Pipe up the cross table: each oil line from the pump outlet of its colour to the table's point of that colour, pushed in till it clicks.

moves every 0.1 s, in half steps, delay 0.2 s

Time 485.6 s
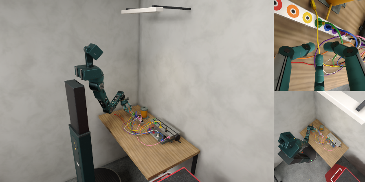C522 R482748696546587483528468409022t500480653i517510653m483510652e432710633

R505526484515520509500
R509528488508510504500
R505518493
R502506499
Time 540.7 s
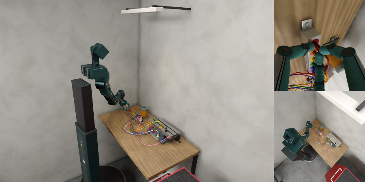C522 R482757726566575502575434502009t500479652i508505647m493504647e441699662

R500494500i519511507m480511507
R500492500i508505503m493504502
Ri499499499m501499499
Ri495497499m504497499
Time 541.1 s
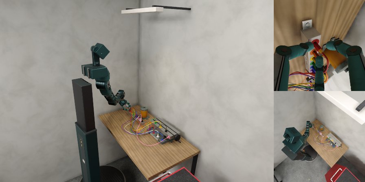C522 R481756726565576502576435503036t500477652i525514654m476514654e441700662

R494492499
R487482500
R476470496
R465460487
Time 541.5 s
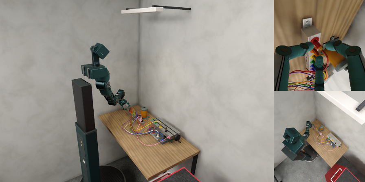C522 R480754726564576502576436503030t500477652i520512653m480512653e440700661

R451452473
R440450458502500499500
R431458445512500499500
R425466434523502497500
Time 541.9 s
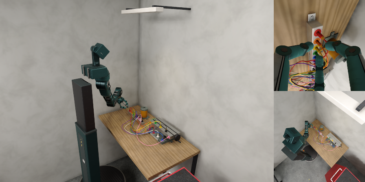C522 R470745721564576503576435502029t500477652i520511653m480512653e435704656

R426476428526502497500
R437484435522500498500
R464492460
R489498486503500500500
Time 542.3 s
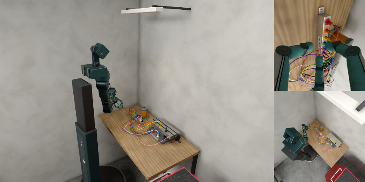C522 R455739707565574515576435491029t500477652i520511653m480512653e428714637

hold
hold
hold
hold
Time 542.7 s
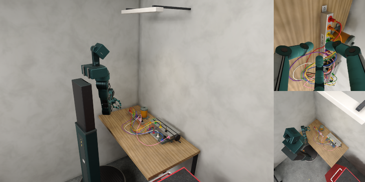C522 R454739705565574516576435491029t500477652i520511653m480512653e428714635

hold
R499500498
hold
hold
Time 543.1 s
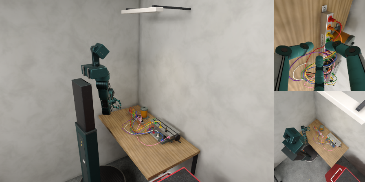C522 R454738705565574516576435491029t500477652i520511653m480512653e428714635

hold
hold
hold
hold
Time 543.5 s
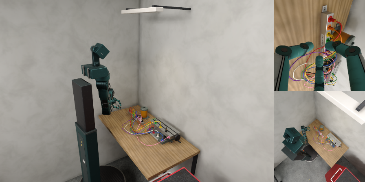C522 R454739705565574516576435491029t500477652i520511653m480512653e428714635

hold
hold
hold
hold
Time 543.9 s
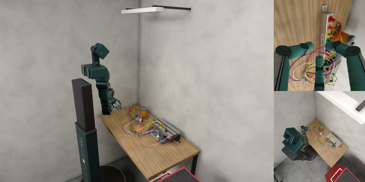C522 R454739705565574516576435491029t500477652i520511653m480512653e428714635

hold
hold
hold
hold
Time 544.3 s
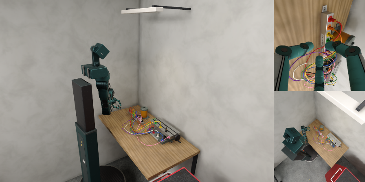C522 R454739705565574516576435491029t500477652i520511653m480512653e428714635

done
